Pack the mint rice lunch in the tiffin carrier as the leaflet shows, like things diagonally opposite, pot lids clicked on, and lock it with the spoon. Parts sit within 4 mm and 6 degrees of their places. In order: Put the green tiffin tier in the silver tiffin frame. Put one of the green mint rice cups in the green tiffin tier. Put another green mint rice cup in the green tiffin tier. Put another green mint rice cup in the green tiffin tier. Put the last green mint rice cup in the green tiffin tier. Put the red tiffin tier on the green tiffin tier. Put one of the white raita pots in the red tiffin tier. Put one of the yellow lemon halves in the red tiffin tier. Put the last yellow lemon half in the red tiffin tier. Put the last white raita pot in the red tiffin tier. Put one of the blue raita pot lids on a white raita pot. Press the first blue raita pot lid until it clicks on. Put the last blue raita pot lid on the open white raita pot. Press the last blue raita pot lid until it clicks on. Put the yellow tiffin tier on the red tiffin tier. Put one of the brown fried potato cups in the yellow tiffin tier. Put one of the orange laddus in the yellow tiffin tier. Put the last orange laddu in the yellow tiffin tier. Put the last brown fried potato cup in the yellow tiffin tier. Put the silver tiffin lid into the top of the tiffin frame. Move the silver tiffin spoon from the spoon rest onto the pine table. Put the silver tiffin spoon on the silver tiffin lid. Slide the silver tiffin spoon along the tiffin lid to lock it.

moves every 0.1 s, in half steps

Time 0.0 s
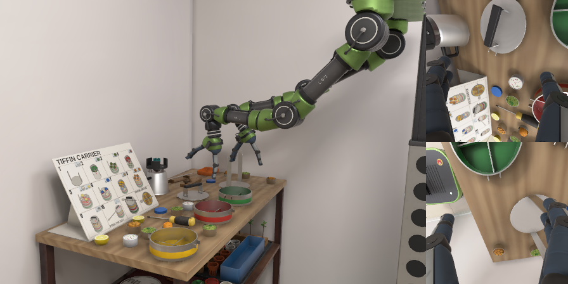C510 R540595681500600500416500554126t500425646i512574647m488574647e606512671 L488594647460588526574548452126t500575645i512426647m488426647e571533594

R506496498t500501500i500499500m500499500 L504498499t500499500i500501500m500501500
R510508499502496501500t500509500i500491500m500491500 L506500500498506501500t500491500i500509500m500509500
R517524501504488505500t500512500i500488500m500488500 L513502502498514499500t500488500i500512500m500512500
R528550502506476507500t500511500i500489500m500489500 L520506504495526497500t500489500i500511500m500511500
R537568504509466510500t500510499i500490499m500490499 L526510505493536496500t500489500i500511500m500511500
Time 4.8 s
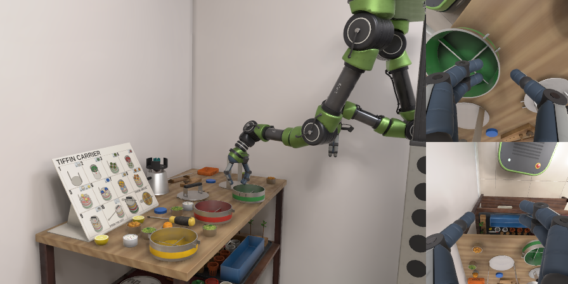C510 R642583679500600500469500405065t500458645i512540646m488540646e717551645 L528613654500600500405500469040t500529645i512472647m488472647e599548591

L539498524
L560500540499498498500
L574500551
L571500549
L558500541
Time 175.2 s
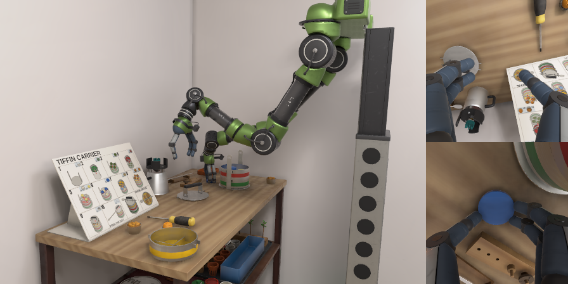C510 R497632736506600501533499406042t500469645i512532646m488524646e580549701 L469578626501600501430502429066t500542646i512459647m488460647e552560607

R504476501
R507466509500504500500
R514458524500510500500
R522450551500522500500
R530446574500530498500
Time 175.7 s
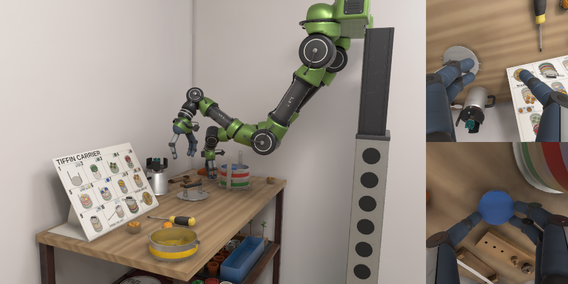C510 R498626739506600501529499404042t500469645i512532646m488524646e583551702 L469578626501600501430502429066t500542646i512459647m488460647e552560607

R531438594500538498500
R528430601500540500500
R525426599500538500500
R524426591500536500500
R521436574500528500500
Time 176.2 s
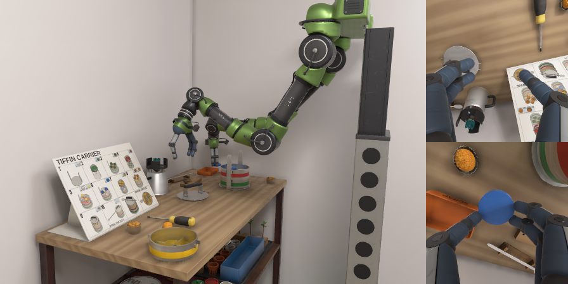C510 R504613759506600499503499400042t500469645i512532646m488524646e582548711 L469578626501600501430502429066t500542646i512459647m488460647e552560607

R518450554500522500500
R513468530
R508484515
hold
R502498500502502500500
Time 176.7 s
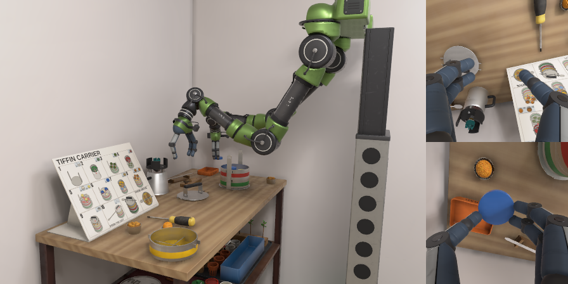C510 R506606766506600498493499400042t500469645i512532646m488524646e581546714 L469578626501600501430501429066t500542646i512459647m488460647e552560607

hold
hold
R502498500500500500500
B500502500
B500507500
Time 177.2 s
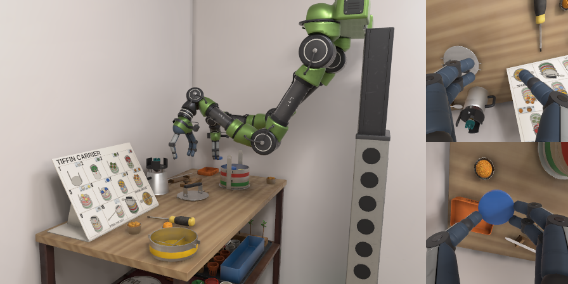C510 R506606766506600499493499400042t500469645i512532646m488524646e581546714 L469578626501600501430501429066t500542646i512459647m488460647e552560606

B500515500
B500523500
B500531501
B500539501
B500546501
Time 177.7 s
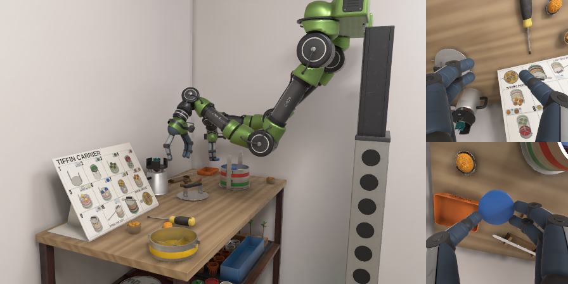C510 R501606755506600499493499400042t500469645i512532646m488524646e576546703 L464577614501600501430501429066t500542646i512459647m488460647e547560595

B500552501
B500557501
B500562501
B500566501
B500570501
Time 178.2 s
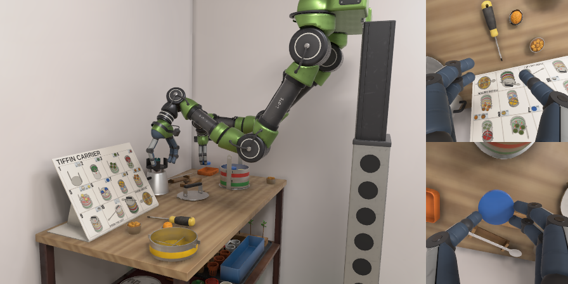C510 R488606727506600499493499400042t500469645i512532646m488524646e563546675 L452577587501600501430501428066t500542646i512459647m488460647e535560567

B500572501
B500573501
B500573501
B500572501
B499571501
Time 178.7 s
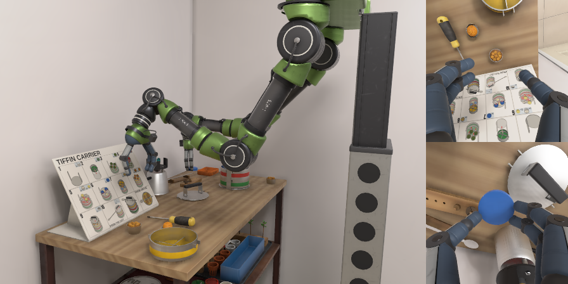C510 R472606692506600499493499400042t500469645i512532646m488524646e547546641 L436578552501600501430502428066t500542646i512459647m488460647e519560533

B499568501
B500565501
B500561501
B500556501
B500550501
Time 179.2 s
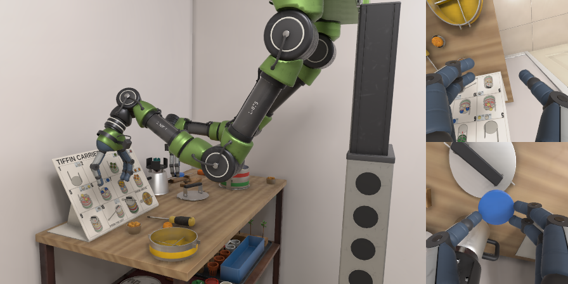C510 R458606662506600499494499400042t500469645i512532646m488524646e534546611 L423578521501600501431502428066t500542646i512459647m488460647e506560503

B500544501
B500537501
B500529501
B500521500
B500513500
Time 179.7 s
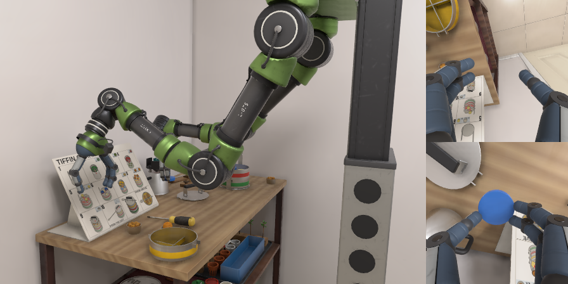C510 R450606645506600499494499400042t500469645i512532646m488524646e526546595 L415578504501600501431502428066t500542646i512459647m488460647e499560487

hold
hold
hold
hold
hold
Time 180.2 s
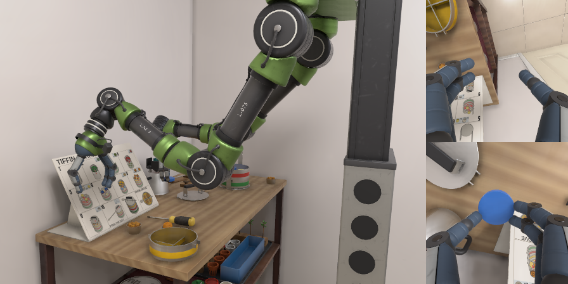C510 R450606645506600499494499400042t500469645i512532646m488524646e526546594 L415577504501600501431501428066t500542646i512459647m488460647e498560486

hold
R520490513500508500500
R539484533500516500500
R567474559500526500500
R585468573500532500500
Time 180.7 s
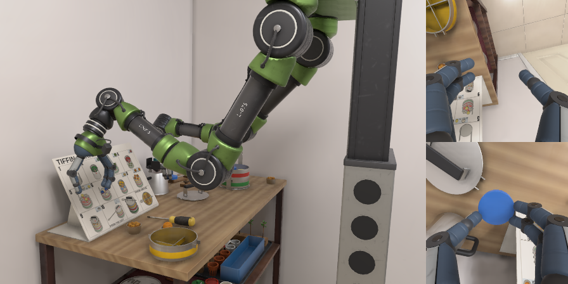C510 R454604648506600498487499401042t500469645i512532646m488524646e528548595 L415578503501600501431502428066t500542646i512459647m488460647e498560485

R596462584500536500500
R601458585500538500500
R601456587500538500500
R601454587500538500500
R601456587500538500500
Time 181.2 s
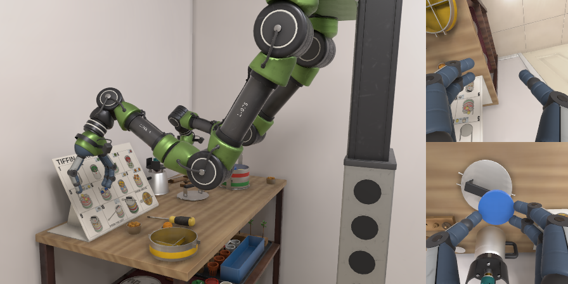C510 R474596666504600497462499408042t500469645i512532646m488524646e536550602 L415578504501600501431502428066t500542646i512459647m488460647e498560485

R603456587500538498500
R603456587500538498500
R603456589500536498500
R603458589500536500500
R603460587500538500500
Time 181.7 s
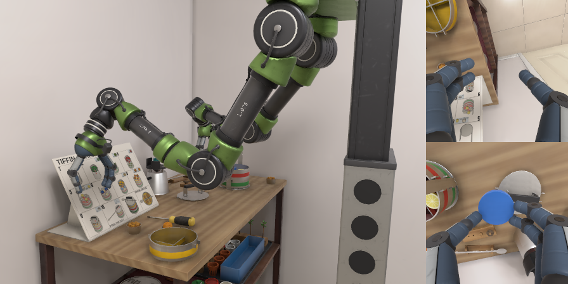C510 R495588684504600495439499421042t500469645i512532646m488524646e542549612 L415578504501600501431502428066t500542646i512459647m488460647e498560485

R603464587500538500500
R605470586500540498500
R607476588500542498500
R609486586500544500500
R604502581500546500500
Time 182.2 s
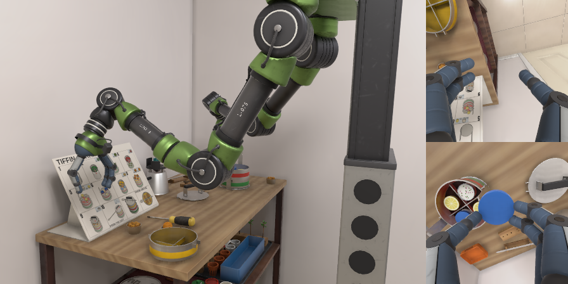C510 R516582702502600494419498441042t500469645i512532646m488524646e548544624 L415578504501600501431501428066t500542646i512459647m488460647e498560486

R598522569500546500500
R582550549502546500500
R562570528502542500500
R539576507502534500500
R520566495502524498500
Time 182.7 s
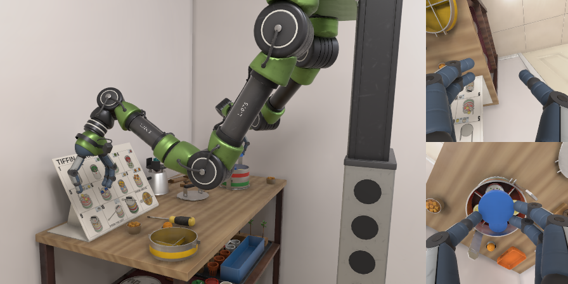C510 R532592712500600493405498469042t500469645i512532646m488524646e554540632 L415577504501600501431501428066t500542646i512459647m488460647e498560485

R507542491502514498500
hold
hold
hold
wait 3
R499496496
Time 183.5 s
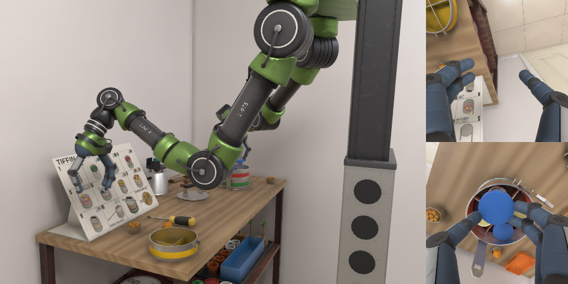C510 R533598711501600494403499475042t500469645i512532646m488524646e554540632 L415577504501600501431501428066t500542646i512459647m488460647e498560486

hold
hold
R500512498500500502500
R496528503
R497544505
R498548502
